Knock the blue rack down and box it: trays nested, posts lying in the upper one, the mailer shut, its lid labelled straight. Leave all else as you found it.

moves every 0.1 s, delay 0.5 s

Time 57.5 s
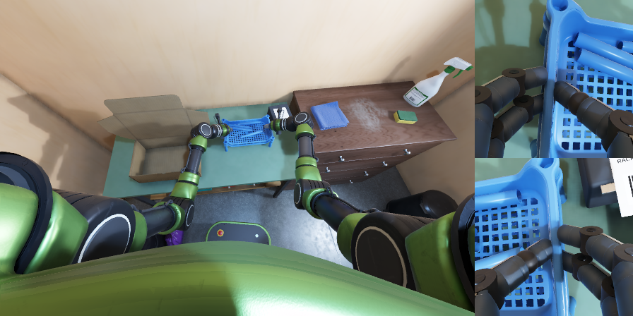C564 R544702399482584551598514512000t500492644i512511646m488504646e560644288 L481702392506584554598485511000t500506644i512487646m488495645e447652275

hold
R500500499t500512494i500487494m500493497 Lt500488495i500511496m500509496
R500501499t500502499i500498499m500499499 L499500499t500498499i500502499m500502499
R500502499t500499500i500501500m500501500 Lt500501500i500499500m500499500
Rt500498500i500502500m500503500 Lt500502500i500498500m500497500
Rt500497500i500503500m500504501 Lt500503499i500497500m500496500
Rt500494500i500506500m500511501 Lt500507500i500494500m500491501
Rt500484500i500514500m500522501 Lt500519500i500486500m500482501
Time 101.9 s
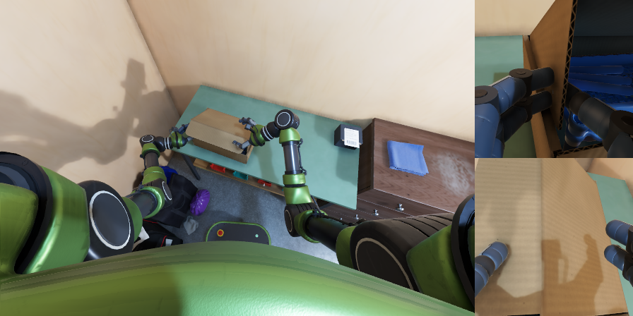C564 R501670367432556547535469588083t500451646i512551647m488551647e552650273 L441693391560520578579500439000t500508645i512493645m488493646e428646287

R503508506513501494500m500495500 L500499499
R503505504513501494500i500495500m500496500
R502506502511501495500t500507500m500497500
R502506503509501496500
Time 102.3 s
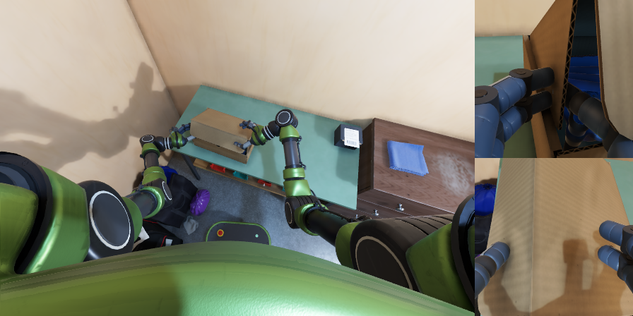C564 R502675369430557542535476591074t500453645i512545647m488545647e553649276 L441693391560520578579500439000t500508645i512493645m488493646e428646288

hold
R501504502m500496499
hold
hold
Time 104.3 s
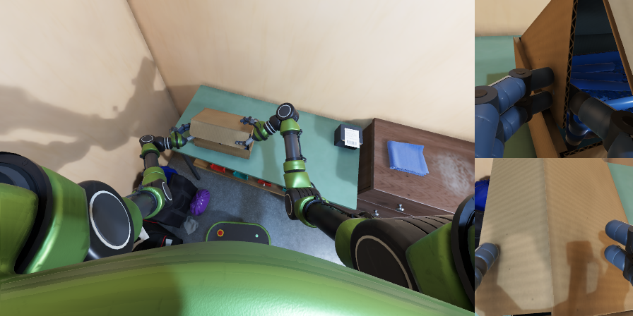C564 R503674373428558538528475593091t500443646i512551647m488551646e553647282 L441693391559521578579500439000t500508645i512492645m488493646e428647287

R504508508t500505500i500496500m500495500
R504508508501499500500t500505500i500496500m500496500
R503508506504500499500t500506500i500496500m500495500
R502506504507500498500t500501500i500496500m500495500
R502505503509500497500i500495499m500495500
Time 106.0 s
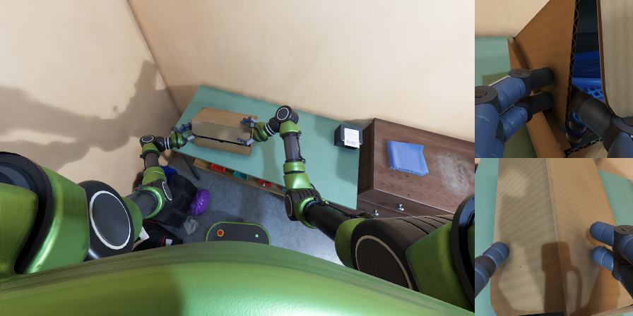C564 R505678377430555545525459588069t500453645i512538647m488540647e553647281 L441693391559520578580500440000t500509645i512492645m488493646e428647287

R502502504494498501500t500497500i500503500m500502500 L500500499508502499500
R502502504494497502500t500497500i500504500m500504500 L500499499509502499500
R502502504493497502500t500501500i500501500m500501500 L500499498510501499500
R502502503494497501500t500502500m500499500 L500499498510501500500
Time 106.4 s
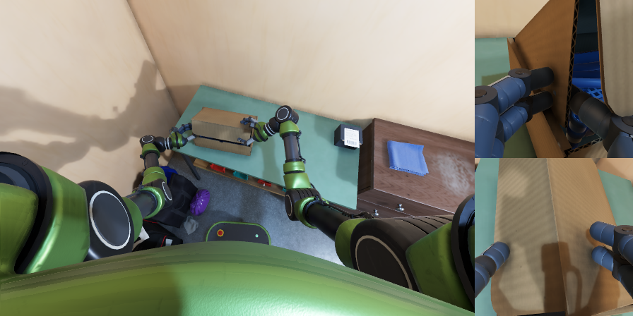C564 R505678377429555545524459588069t500453645i512538647m488540647e553647281 L441693391559519578580501440000t500509645i512492646m488493646e428647287

R502501502495497501500m500499500 L500499498509501500500t500475484i500513495
R502501502t500506501i500497500m500496500
R502501501500499500500t500508501i500496500m500495500
R502502501502500499500
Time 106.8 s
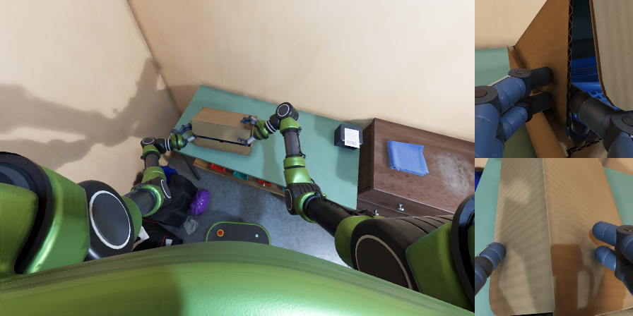C564 R505679378427556538522467592076t500449645i512541647m488543646e553645287 L441693391560510579579506439000t500509645i512491646m488493646e427645289

R502502501504500498500
R502502502506500498500 Lm500514493
R502503502507500498500t500506500
R502503503509500498500
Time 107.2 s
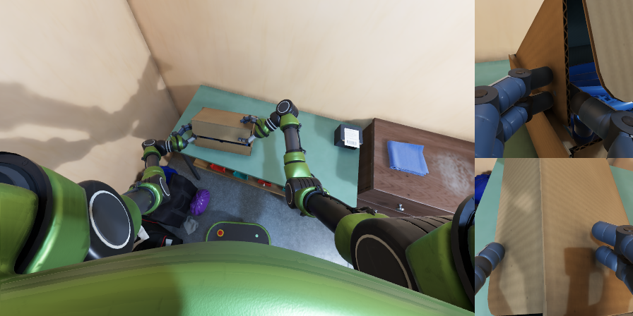C564 R505679379425557534520471593074t500450645i512538647m488543646e553643290 L441693391560504580579510440000t500509645i512491647m488494646e426645290

R502503503509500498500
R502502501509500498500
R502501501508500498500
R502501500
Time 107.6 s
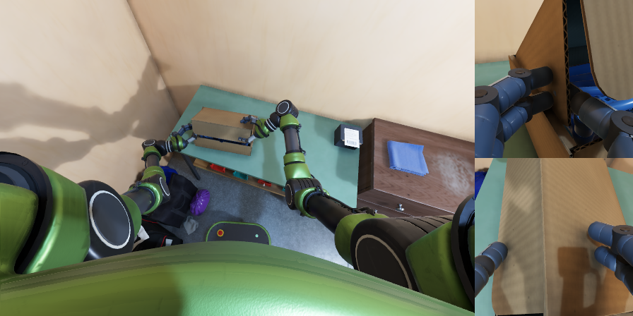C564 R505680380426556537520465592070t500452646i512537647m488542646e553644289 L441693391560504580579510440000t500509645i512491647m488494646e426645290

R502501501
R502501501
R502501502
hold
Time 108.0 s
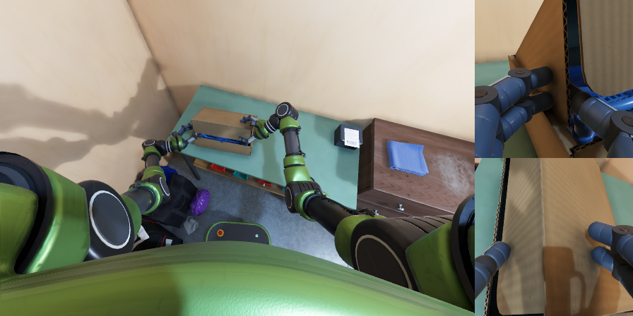C564 R505680380427554541519458589067t500454646i512537647m488540646e553645287 L441693391560504580579510440000t500509645i512491647m488494646e426645290

hold
Li500515494m500513494
hold
hold
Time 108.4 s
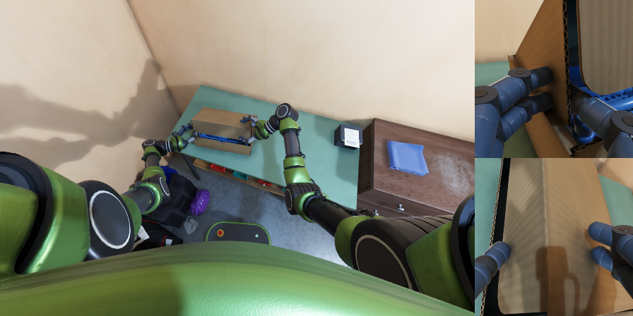C564 R505680381427553543518455587067t500454646i512537647m488539646e553645285 L441693391560504580579510440000t500509645i512491647m488493646e426645290

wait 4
Lt500487493i500508497m500507497
L501499499t500501500i500501500m500501500
Lt500501500i500498500m500498500
Rt500506500i500495500m500495500 Lt500502500i500497500m500497500
Lt500502499i500496500m500495500
Rm500494500 Lt500506499i500493500m500492500
Lt500507500m500493501
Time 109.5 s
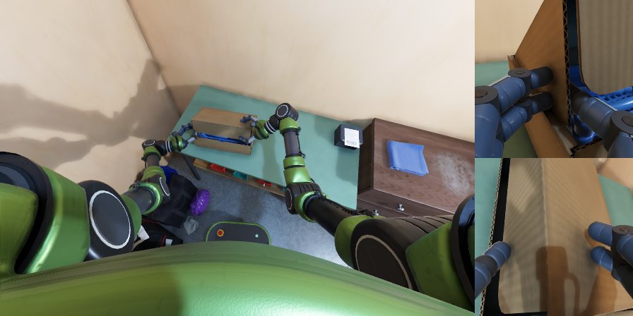C564 R505680381427553543518455587067t500454646i512537647m488539646e553645286 L441693391560504580579510440000t500509645i512491647m488493646e426645290

Lt500507500i500496500m500495501
R501500499501500500500
Lt500503500
Lm500499500
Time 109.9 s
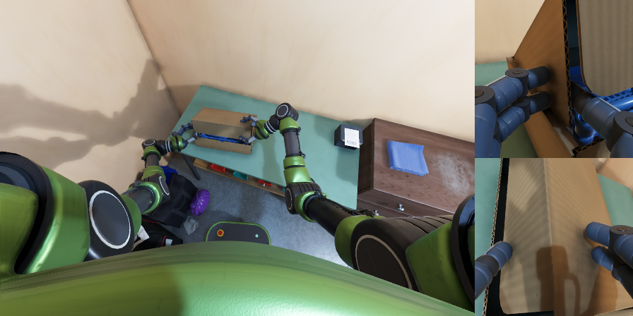C564 R505680381427554543518455587064t500456646i512533647m488540647e553645286 L441693391561504579579510439006t500512646i512488647m488491646e426644291

Lt500501501
L500499498
Lt500500501
L494499486
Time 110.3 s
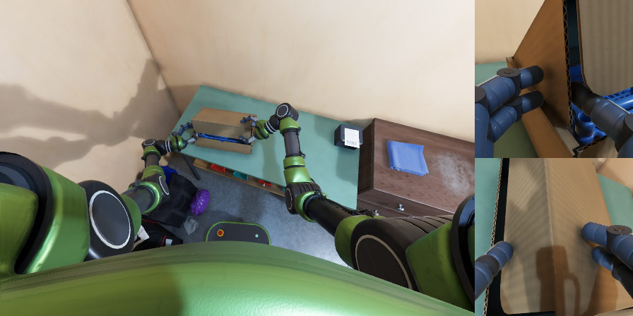C564 R505680381427553543518454587063t500456646i512532647m488540647e553645286 L441693391561504579579511439020t500520645i512483647m488484646e426644291

L485499467t500499500
R501501499 L475495453497498500500
R500502498501500499500 L469488449492495501500t500498500
R500504497503500499500 L468478458485491503500
R500506496505500499500t500508499i500497499m500490499 L470470471479487504500
R500507496506500499500 L476471483480487504500
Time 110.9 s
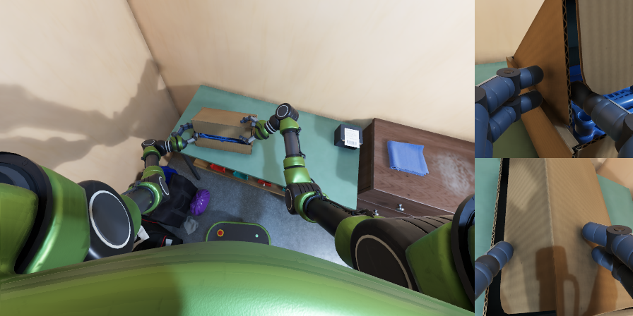C564 R505680381427553543518454587063t500456646i512532647m488540647e553645285 L440693390561504579579511439020t500520646i512483647m488483646e426645290

R500507497506501499500t500509499i500496499m500488498 L486479492487490502500
R500506497t500509499i500495499m500486498
Rt500511499i500494499m500485498 L498496499498498500500
R501502498501500500500t500511499i500494499m500484498
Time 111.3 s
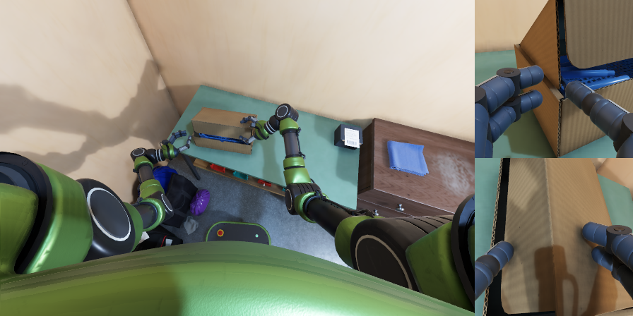C564 R505681381428553544518453587062t500457646i512532647m488540647e553646285 L431691376557511581581507442018t500518646i512483647m488483646e430651274

Rt500512499i500494499m500483498
Rt500512499i500493499m500484498
Rt500510499i500495499m500486498
Rt500505500i500498500m500489499
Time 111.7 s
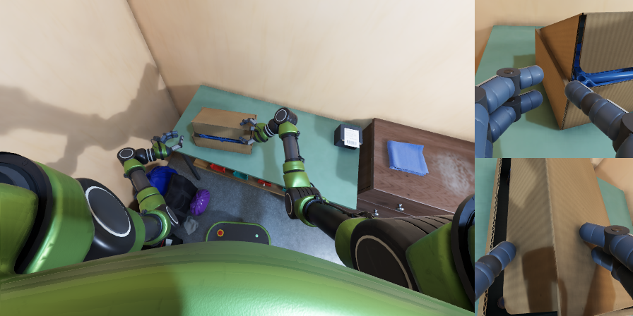C564 R505683380428551547518448583058t500459645i512529646m488539647e553647282 L424684372547527584587500451018t500518646i512483647m488483646e434653266

Rt500502500i500501500m500491499
Rt500501500i500502501m500492499
Rt500500499i500502501m500493499 L502500499
Rt500499500m500494499
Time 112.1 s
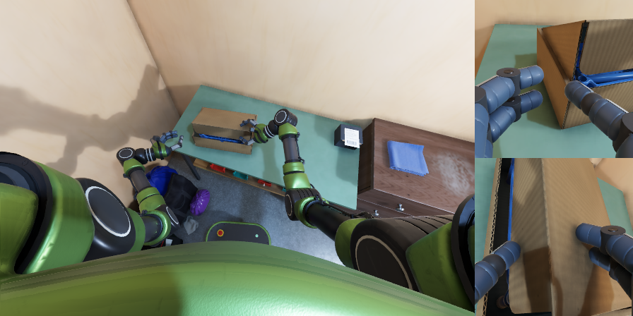C564 R505684380428551548518447583050t500464645i512526646m488537647e553647281 L424684372546528584587500452018t500518646i512483647m488483646e435653266

Ri500502500
L501499499
Rt500503500i500501500m500493499
Rt500505500i500498500m500492499
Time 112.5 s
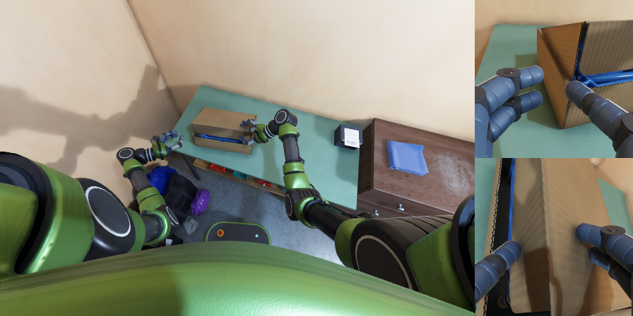C564 R505684380428551548518447583053t500462645i512527646m488537647e553647281 L424684372546528584587500452018t500518646i512483647m488483646e435653266

R500501499501500500500t500507499i500497499m500490498
R500506498504500499500
R500512496507500499500t500504500m500493500
R500516493508500499500t500501500i500501500m500498500 L500498499
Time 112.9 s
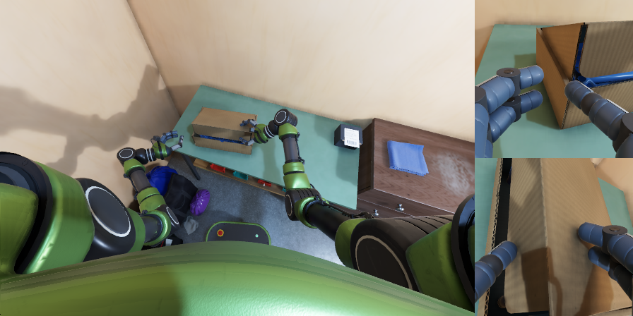C564 R505684380428551548518447583056t500460645i512529647m488536647e553647281 L425684372546528584587500452018t500518646i512483647m488483646e435653266

R500516492506500499500t500498500i500503501m500501500 L502494501497500501500
R500513492500499500500t500497500i500504501m500502500 L509478511487499504500
R501509492493498501500t500497500i500505501m500503500 L519462522476497506500t500503500i500497500m500497500
R501506491488497502500t500497500i500505500m500503500 L529459530471495505500
R501507490486497502500t500495500i500511500m500503500 L535467530472494501500m500497500
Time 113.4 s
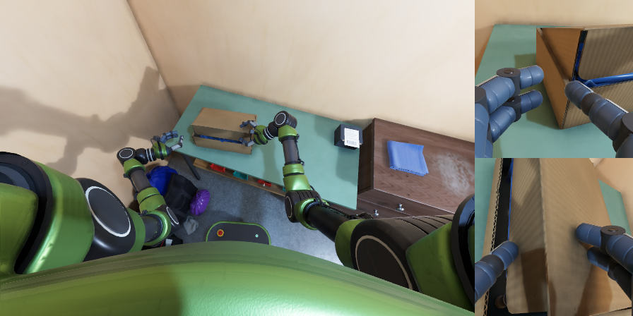C564 R505686379429549550517443580054t500460645i512527646m488536647e553648279 L425684372547528584587500452018t500518646i512483647m488483646e435653266

R500513488486498502500t500488500i500519500m500510500 L529481521480495499500
R499517487488499502500t500486500i500522500m500515499 L517490511489497498500
R499522488491500502500t500491500m500514499 L507496503
R499523491t500497500m500510499
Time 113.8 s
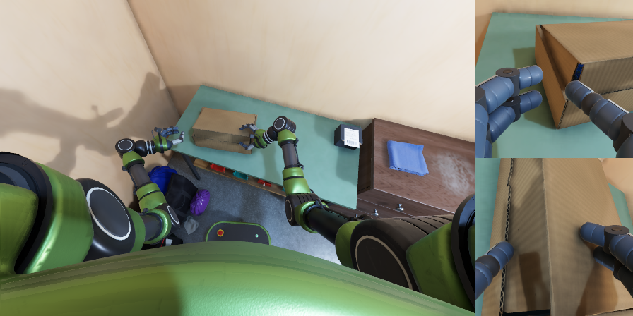C564 R505690377428550547516446582064t500456645i512532647m488544647e553648279 L429676378543546578589495454022t500520646i512481647m488482646e435653269

R500522495
R500519497m500501500
R501512498m500499501
Rm500497501
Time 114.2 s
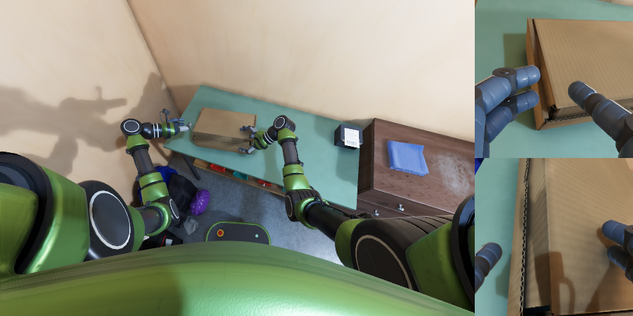C564 R505695373426554539516457589096t500443645i512553647m488559646e553648281 L436671383540559570590486460024t500521646i512480647m488480646e434652273

R501502499m500496501
Rm500495501
Rm500494501
Rm500493501
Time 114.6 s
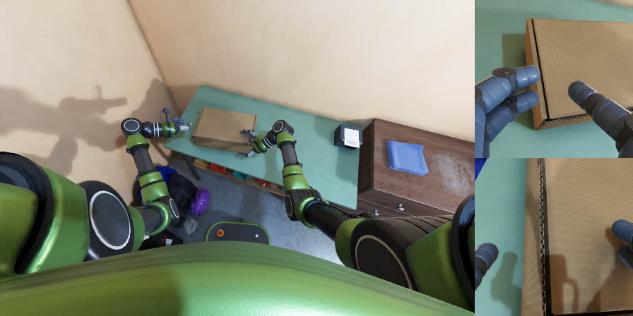C564 R505700372425554538516459590100t500443645i512556647m488563646e553647281 L436671383540559570590486460024t500521646i512480647m488480646e435652274

R500493498m500492501
R499481495m500491501
R505468493500501499500t500509500i500492500m500491500
R516458493502502498500t500512500i500488500m500488500
R535461493505504495500t500512500i500488500m500488500
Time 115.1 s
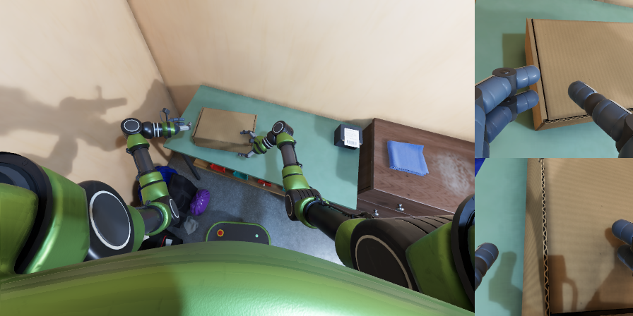C564 R505701372425554538516459590099t500443645i512556647m488562646e553647281 L436671383540559570590486460024t500521646i512480647m488480646e434652274

R555473493508507493500t500512500i500488500m500488500
R571486492509509491500t500512500i500488500m500488500
R579493491510510490500t500512500i500488500m500488500
R582495491511510489500t500512500i500488500m500488500
